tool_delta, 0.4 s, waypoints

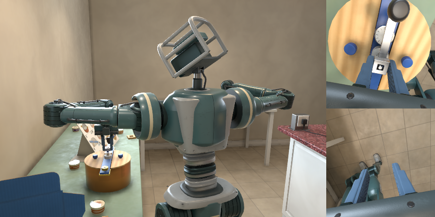R 360 404 1468, 0 100 0, 99 0 10, 43. L -268 471 1221, 2 100 -2, 99 -1 12, 26. Base. Camera 654, 0 22 98, 100 -1 0

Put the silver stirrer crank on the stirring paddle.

R500500500 L500500511500500500474
